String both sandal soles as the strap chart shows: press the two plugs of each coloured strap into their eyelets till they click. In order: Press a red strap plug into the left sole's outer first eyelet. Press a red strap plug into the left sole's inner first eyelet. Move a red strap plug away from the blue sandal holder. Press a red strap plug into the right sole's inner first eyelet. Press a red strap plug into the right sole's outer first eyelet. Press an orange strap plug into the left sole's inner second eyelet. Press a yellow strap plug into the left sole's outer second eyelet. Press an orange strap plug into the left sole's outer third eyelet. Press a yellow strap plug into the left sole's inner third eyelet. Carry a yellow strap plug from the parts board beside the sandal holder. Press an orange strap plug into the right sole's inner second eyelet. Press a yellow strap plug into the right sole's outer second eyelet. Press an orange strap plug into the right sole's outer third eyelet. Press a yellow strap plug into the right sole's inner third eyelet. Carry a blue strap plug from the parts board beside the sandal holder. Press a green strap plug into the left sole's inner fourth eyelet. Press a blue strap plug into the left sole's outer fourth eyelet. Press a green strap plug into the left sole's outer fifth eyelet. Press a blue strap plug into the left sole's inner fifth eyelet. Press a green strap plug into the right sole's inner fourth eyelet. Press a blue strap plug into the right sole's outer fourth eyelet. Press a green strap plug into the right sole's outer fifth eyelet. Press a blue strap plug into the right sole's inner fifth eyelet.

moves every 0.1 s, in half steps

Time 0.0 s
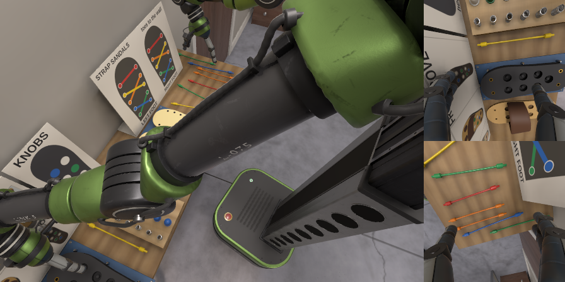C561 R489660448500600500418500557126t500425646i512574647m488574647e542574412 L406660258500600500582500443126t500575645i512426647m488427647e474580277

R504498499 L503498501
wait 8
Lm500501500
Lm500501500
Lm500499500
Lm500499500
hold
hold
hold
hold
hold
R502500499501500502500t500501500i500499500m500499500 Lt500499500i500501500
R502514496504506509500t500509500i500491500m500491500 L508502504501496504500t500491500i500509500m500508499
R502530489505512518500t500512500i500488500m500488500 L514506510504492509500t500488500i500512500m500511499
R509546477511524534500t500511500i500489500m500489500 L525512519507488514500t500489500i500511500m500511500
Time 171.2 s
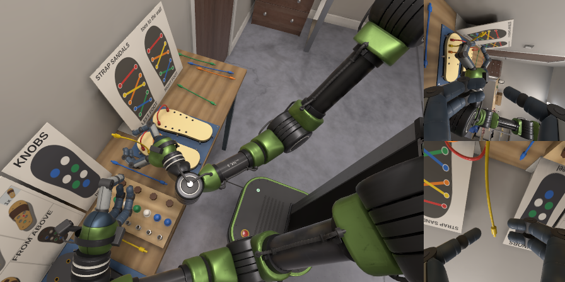C561 R441645330409516537470537412040t500471629i512528631m488528631e561641339 L453618291512523597503403523027t500523629i512479630m488478630e526648253

hold
hold
R503500505 L505498504
R504500507 L504498507
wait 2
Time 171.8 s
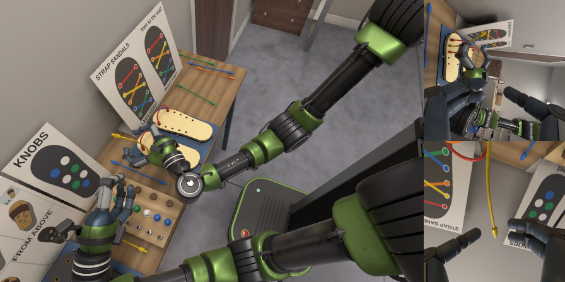C561 R441645331409516537471537412040t500471629i512528631m488528631e561642339 L453618291512523597503403523027t500523629i512479630m488478630e526648253

hold
R492500506t500502500i500498500m500498500
R481500511502500499500t500505500i500495500m500495500
R470502516
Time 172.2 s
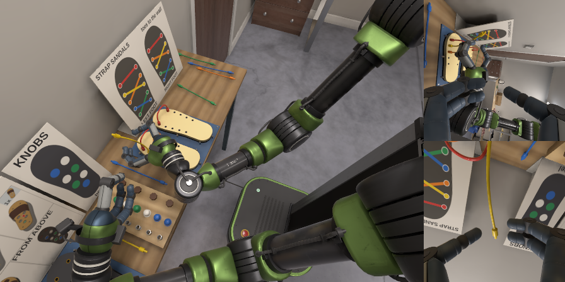C561 R439645332409516537471537412036t500473629i512526631m488526631e560641339 L453618291512523597504403523027t500523629i512479630m488478630e526648253

R465502516501498497500t500505500i500495500m500495500
R470504516501498497500t500505500i500495500m500495500
R477502513t500505500i500495500m500495500
R488502508t500505500i500495500m500495500
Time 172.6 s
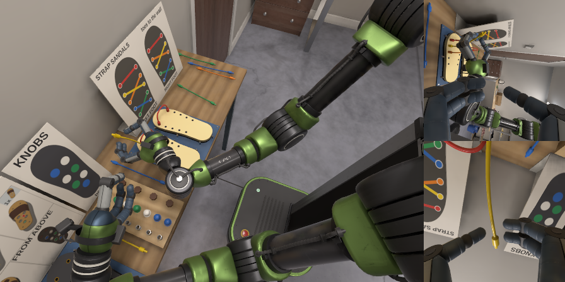C561 R434646334409517537472538412024t500479629i512520631m488520631e556639339 L453618292512523597503403523027t500523629i512479630m488478630e526648253

Rt500505500i500495500m500495500
Rt500505500i500495500m500495500
Rt500505500i500495500m500495500
Rt500505500i500495500m500495500
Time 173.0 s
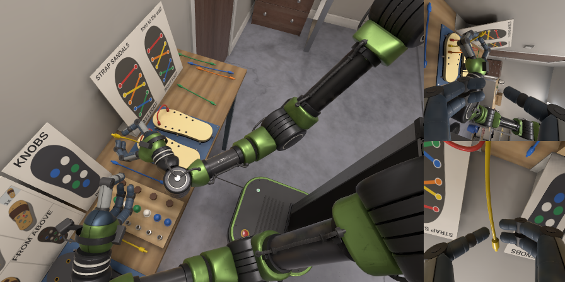C561 R433646334409517537472538412013t500485629i512515631m488515631e555638339 L453618291512523597504403523027t500523629i512479630m488478630e526648253

Rt500505500i500495500m500495500
Rt500505500i500495500m500495500
Rt500505500i500495500m500495500
Rt500505500i500495500m500495500
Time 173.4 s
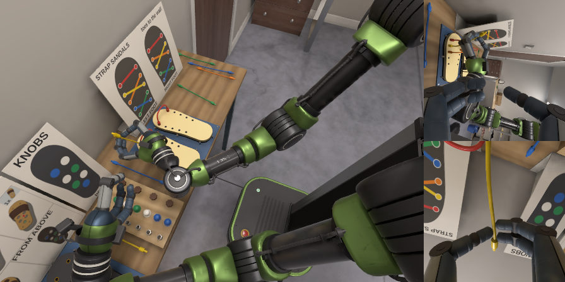C561 R433646334409517537472538412003t500490630i512510631m488510631e555638339 L453618291512523597503403523027t500523629i512479630m488478630e526648253

Rt500506500i500494500m500500499
Rt500501499i500494499m500500499
Rt500503498i500498498m500497498
Rt500505496i500496497m500494498
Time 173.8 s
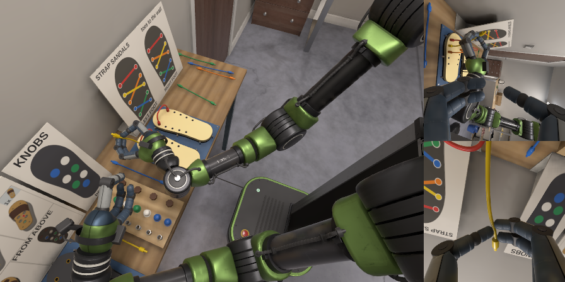C561 R433646334409517537472538412002t500490631i512508632m488511631e555638339 L453618291512523597503403523027t500523629i512479630m488478630e526648253

R505496504496502505500
R510494508488506515500t500505497
R516492513477512530500
R524492518464518546500
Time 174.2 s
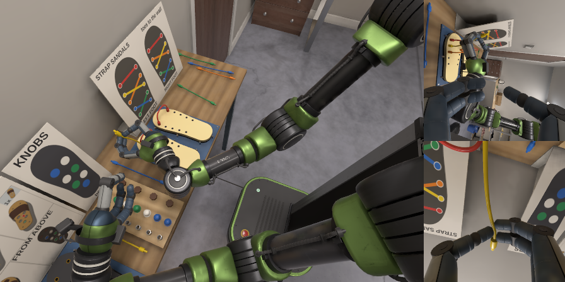C561 R434646335409513539467531411001t500491630i512508631m488509631e555638339 L453618291512523597504403523027t500523629i512479630m488478630e526648253

R529494521453522556500
R533496524448524559500t500506497
R532498526443526558500m500495498
R532502526441526556500t500507496i500495497m500495497
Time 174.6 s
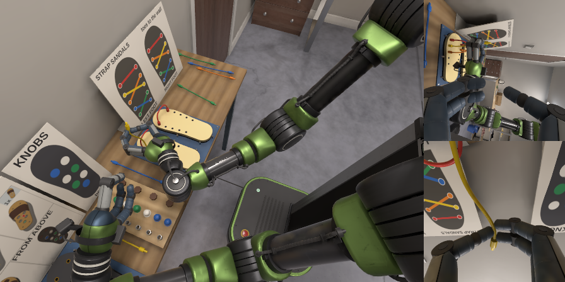C561 R438645339413495549451491413000t500491630i512508631m488509631e554637338 L453618291512523597504403523027t500523629i512479630m488478630e526648253

R531504528438526554500m500494497
R531508525436526552500t500507496i500494497
R530510526434526549500
R531514525433524547500
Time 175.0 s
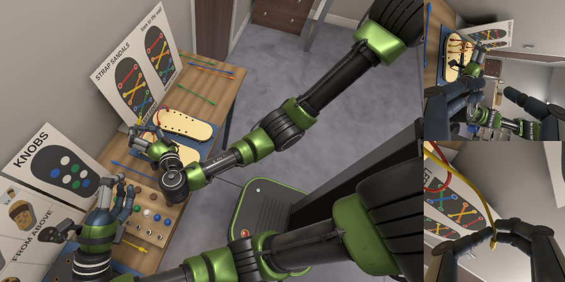C561 R444646344424491565449446433000t500491630i512508632m488509631e553636337 L453618291512523597503403523027t500523629i512479630m488478630e526648253

R530518526430522547500
R528520524429520545500
R527522523428516544500
R527524523427514542500
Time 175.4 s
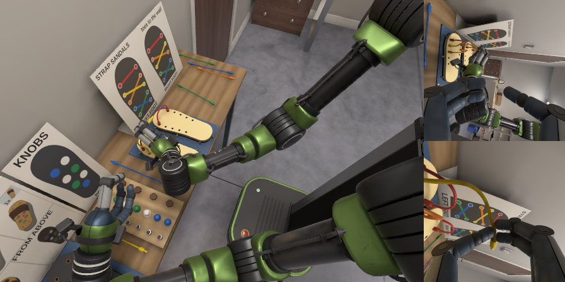C561 R448650348434501575463413468000t500491630i512508632m488509631e555639340 L453618291512523597504403523027t500523629i512479630m488478630e526648253

R527526523427510542500
R525526522425508543500
R523528520424506541500
R522528519424504541500
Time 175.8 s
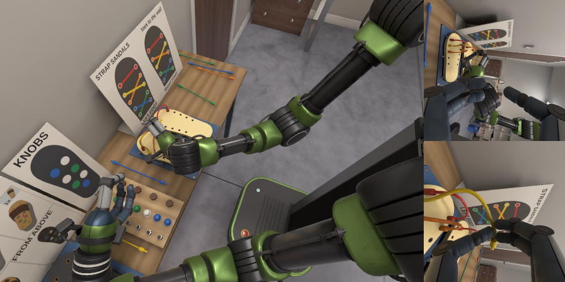C561 R452655351436518575486402511000t500491630i512508632m488508631e563645346 L453618291512523597504403523027t500523629i512479630m488478630e526648253

R521530517426500540500
R520532515427496542500
R517532515426494545500
R516534513426490545500
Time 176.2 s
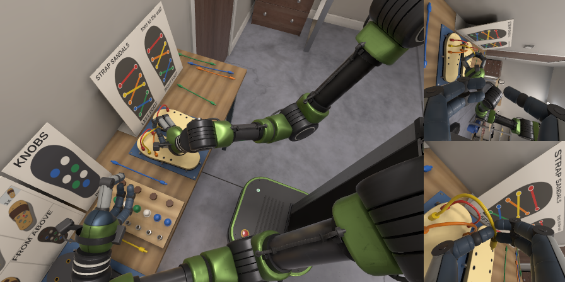C561 R455661354429532563508415553000t500491630i512508632m488508631e575651355 L453618291512523597504403523027t500523629i512479630m488478630e526648253

R515534512428488546500
R512534511430486547500
R510532508433486547500
R508530504439486546500 L503498501
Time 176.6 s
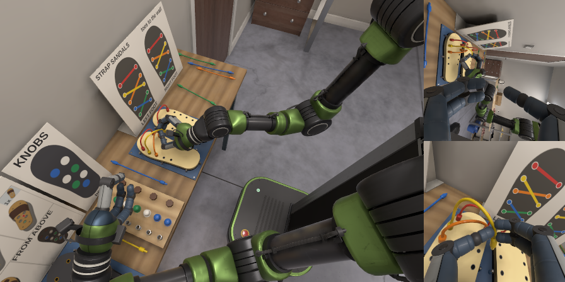C561 R456666354418535546521444580000t500491630i512508631m488508631e590655362 L453618292512523597504403523027t500523629i512479630m488478630e526648253

R508526504449486542500
R505520504462490533500
R503514505474492525500
R502508503482496517500i500495497
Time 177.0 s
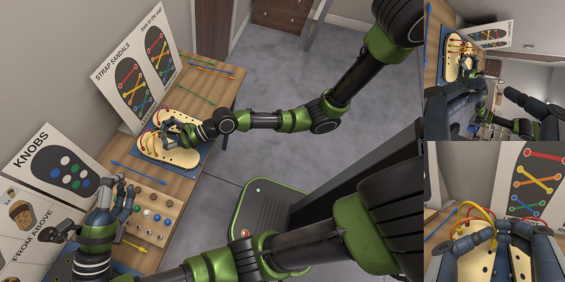C561 R457671355408526530524477594000t500491630i512508631m488508631e598655364 L453618291512523597504403523027t500523629i512479630m488478630e526648253

R503506501488496511500t500505497i500496498m500496498
R503502501494498506500t500504498i500497498m500497499
hold
hold
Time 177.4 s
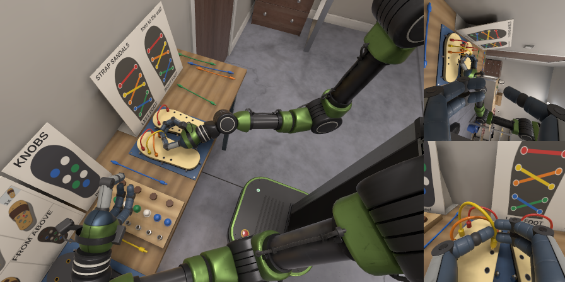C561 R457671355406523527523483596000t500491630i512508632m488509631e599656364 L453618291512523597504403523027t500523629i512479630m488478630e526648253

hold
hold
hold
R502498499
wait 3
R504504499
R507510500
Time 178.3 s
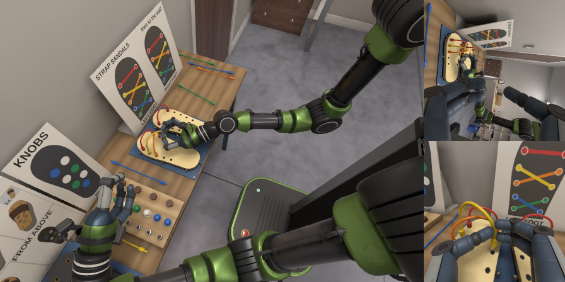C561 R457671355406523527523483596000t500491630i512508632m488509631e599656364 L453618291512523597504403523027t500523629i512479630m488478630e526648253

R507512500
R506510501
R503508501
R501508502
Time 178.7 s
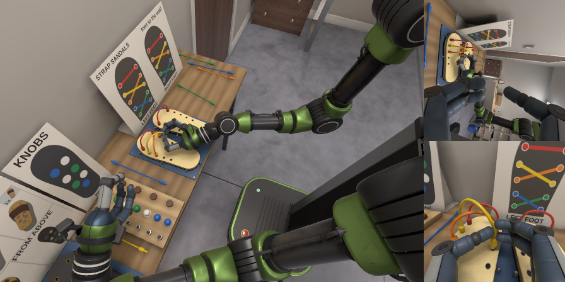C561 R457674354406523527523483596000t500491630i512508632m488509631e600656364 L453618291512523597504403523027t500523629i512479630m488478630e526648253

R501506502
R501506502
hold
hold
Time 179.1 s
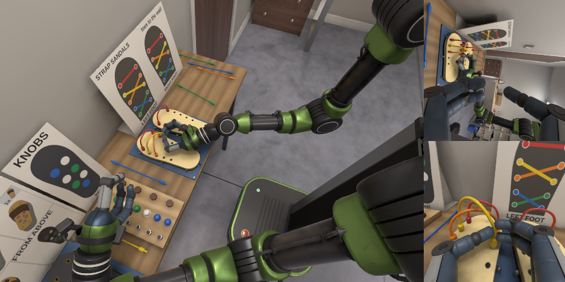C561 R457675355406523527523483596000t500491630i512508632m488509631e600656364 L453618291512523597504403523027t500523629i512479630m488478630e526648253

hold
Rt500505497i500496498m500496498
R503502498t500506496i500495497m500495497
R503504498t500507496i500494497m500494497
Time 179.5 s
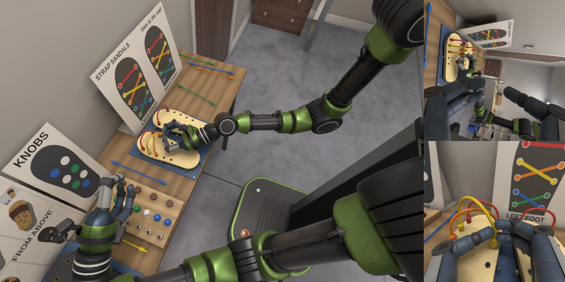C561 R457675355406523527523483596000t500491630i512508632m488509631e600656364 L453618291512523597504403523027t500523629i512479630m488478630e526648253

Rt500508495i500494496
R504506499t500509494i500493496m500493496
R504508499m500492496
R506512498t500510493i500492495
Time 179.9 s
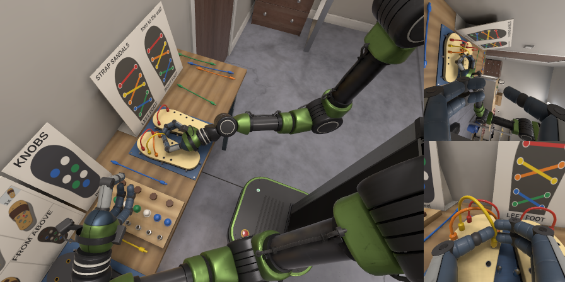C561 R457675354406522527523482596000t500492630i512508631m488509631e600656364 L453618291512523597504403523027t500523629i512479630m488478630e526648253

R504514499
R504516499
R504518499i500492496m500491496
R504520499
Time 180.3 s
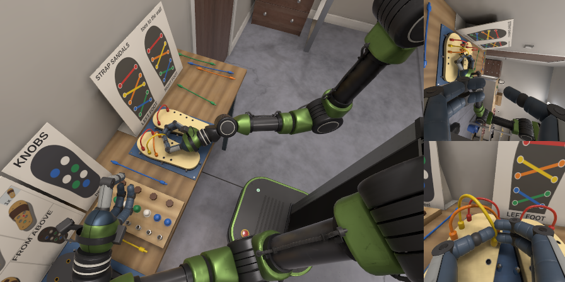C561 R458676354406522527523482596000t500492629i512508631m488509631e600656364 L453618292512523597504403523027t500523629i512479630m488478630e526648253

R503522498
R503524498
hold
hold
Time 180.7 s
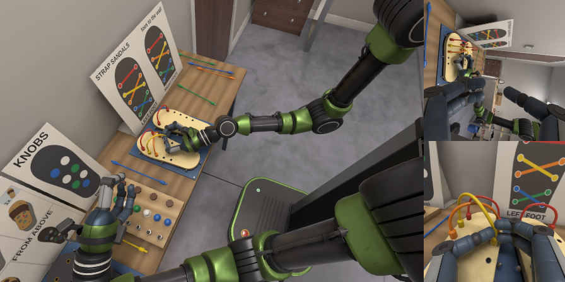C561 R458677354406522527524482596000t500492629i512508631m488509631e599655364 L453618292512523597504403523027t500523629i512479630m488478630e526648253

hold
hold
Lm500500501
Lt500506506i500494506m500494506
Lt500523515i500478515m500478515
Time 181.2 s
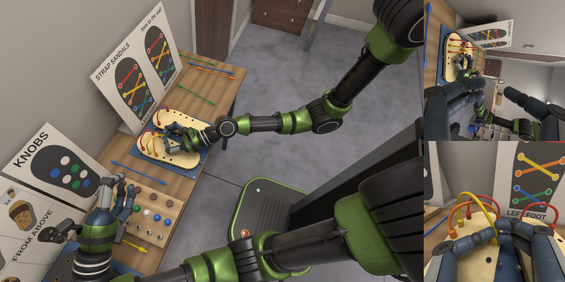C561 R457678354406522527524482596000t500492629i512508631m488509631e599656364 L453618292512523597504403523029t500524630i512478632m488477632e526648253

Lt500541517i500460517m500460516
Lt500542511i500455510m500455510
hold
Lt500514499i500484498
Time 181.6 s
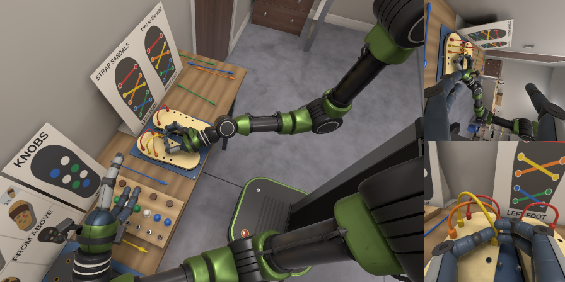C561 R457678354406522527524482596000t500492629i512508631m488509631e599656364 L453618292512523597504403523119t500568647i512432648m488431648e526648253

Lt500507499m500495499
hold
R504512499m500491496 Lt500497499i500504500m500504500
R504504499t500503497i500498498m500496498 Lt500489499i500512500m500512500
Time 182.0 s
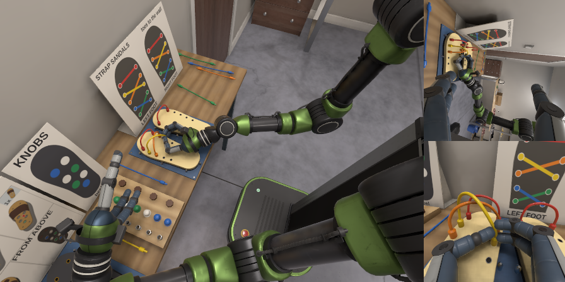C561 R457678354406522527524482596000t500492629i512508631m488509631e599656364 L453618292512523597504403523126t500574646i512428647m488427647e526648253

R504496499t500492499i500507499m500506499
R506494498t500485501i500514500m500512500 Lt500490499i500511499m500510499
R506494498t500484501i500515500m500513500 Lt500489499i500511499m500510499
R511492498t500489501 Lt500488500i500511500m500511500
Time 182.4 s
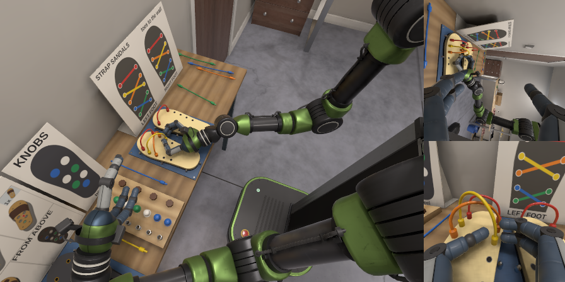C561 R458677354406523527523482596021t500480630i512518630m488518630e600656364 L453618291512523597503403523100t500560645i512443646m488441647e526648253

R515494497t500496500i500504500 Lt500488500i500512500m500512500
R525494495 Lt500487500i500513500m500512500
R537492490 Lt500487500i500512500m500512500
R549484486 Lt500488500i500512500m500512500
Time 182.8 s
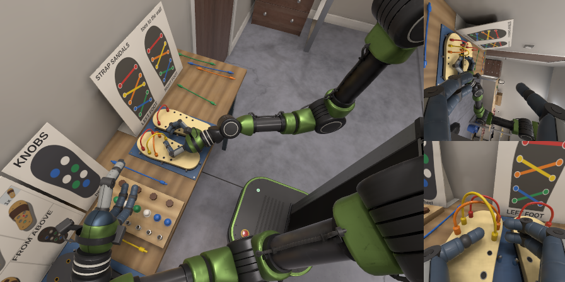C561 R460677353406523527523483596030t500476630i512523630m488523631e603656365 L453618291512523597504403523075t500547645i512455646m488454647e526648253

R561476483 Lt500488500i500512500m500512500
R571462481 Lt500488500i500512500m500512500
R576454480 Lt500488500i500512500m500512500
R558462485 Lt500488500i500512500m500512500
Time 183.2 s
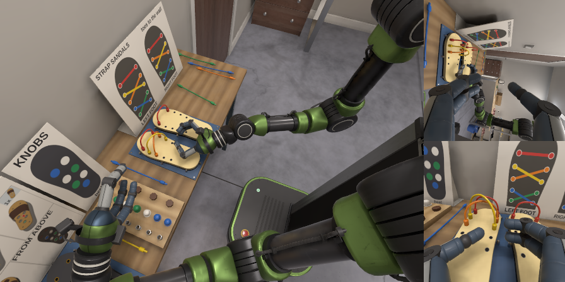C561 R472671350406523527523482596030t500476630i512523630m488523631e614655367 L453618291512523597504403523044t500530645i512470647m488469647e526648253

Lt500489500i500511500m500512500
Lt500497500i500502500m500502500
Lt500493498i500506499m500506499
Lt500499500i500501500m500501500
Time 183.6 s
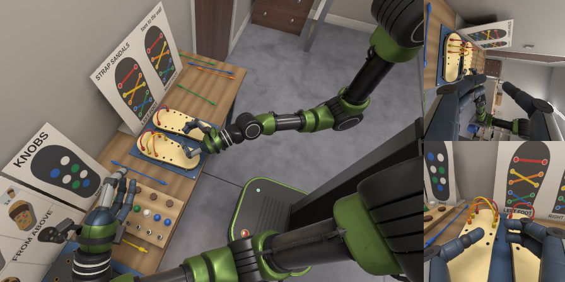C561 R476669349406523527523483596030t500476630i512523630m488523631e617655367 L453618292512523597503403523026t500522645i512478646m488477647e526648253

Lt500494499i500505499m500506499
R503498501 Lt500500501i500501500m500502500
R503492501 L503492501t500497499i500503499m500504499
R503480501e500482500 L503480501t500502501i500500501m500500501e500482500
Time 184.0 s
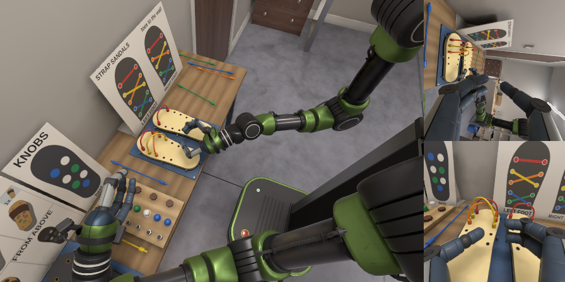C561 R476669349406523527523483596030t500476630i512523630m488523631e617655367 L453618291512523597503403523019t500518645i512482646m488481646e526648253

R503462501e500464500 L503462501e501464502
R503446501e497448499 L503446501m500499501e503450501
R503436501e497446499 L506434501e500446500
R503438501e497448499 L503436501e498446501
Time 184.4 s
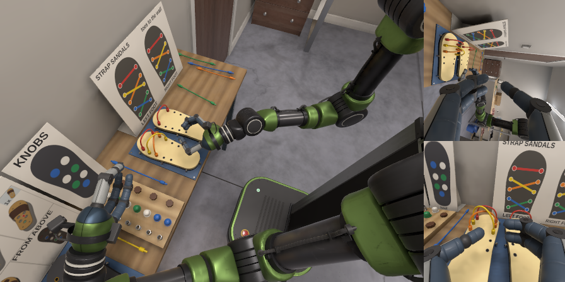C561 R476661349406523527523483596030t500476630i512523630m488523631e617648367 L453610291512523597503403523021t500520646i512482647m488481647e526641253

R503440501e497448499 L503438501e497448499
R501448502e497448499 L501448502e500448500
R501448502e497448499 L503448501e503448501
R503446501e497448499 L503446501e501448502
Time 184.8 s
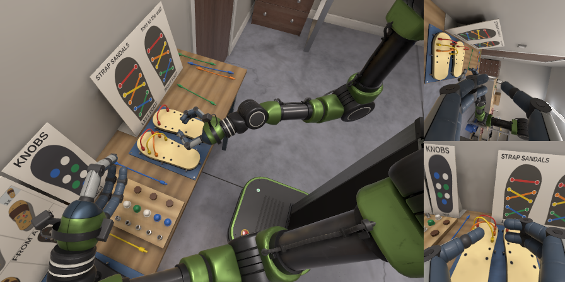C561 R476651349406523527523483596030t500476630i512523630m488523631e617639367 L453601291512523597503403523021t500520646i512482647m488481647e525632253

R503444501e500448500 L503446501e500448500
R503448501e500448500 L503448501e500448500
R503450501e497448499 L504448502e501448502
R503448501e497448499 L504446502e501448502
